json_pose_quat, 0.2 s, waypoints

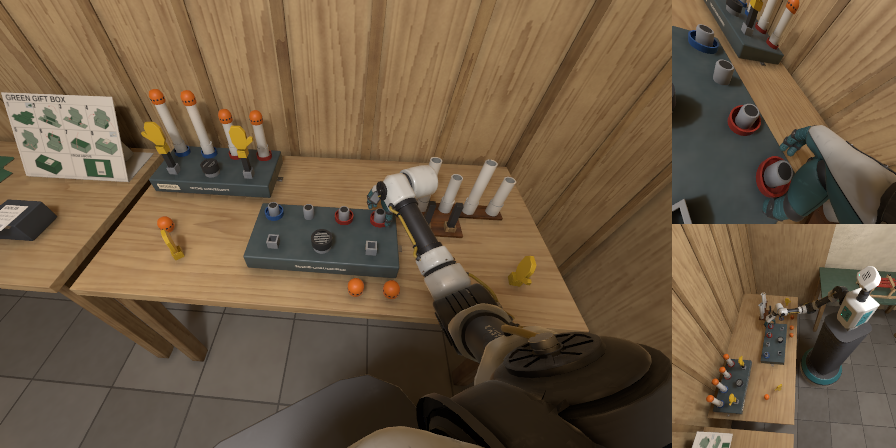R 552 -411 93, 0 0 -100, 100 0 0, 70, tips 15 3 124, 24 88 125, 7 88 126, -10 41 57, -22 42 53. Base. Head -25 48. Camera 66 -38 721, 60 -28 -75, -42 -91 0
{"arm": {"position": [0.552, -0.411, 0.093], "rotation": [0.002, -0.706, -0.708, 0.001], "gripper": 0.070, "thumb": [0.015, 0.003, 0.124], "index": [0.024, 0.088, 0.125], "middle": [0.007, 0.088, 0.126], "ring": [-0.010, 0.041, 0.057], "little": [-0.022, 0.042, 0.053]}, "base": [0.000, 0.000, 0.000], "head": [-0.435, 0.839]}

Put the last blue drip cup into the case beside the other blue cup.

{"arm": {"position": [0.552, -0.411, 0.128], "rotation": [0.000, -0.705, -0.709, 0.002], "gripper": 0.071, "thumb": [0.015, 0.004, 0.124], "index": [0.024, 0.089, 0.125], "middle": [0.007, 0.089, 0.126], "ring": [-0.010, 0.040, 0.060], "little": [-0.020, 0.039, 0.057]}}
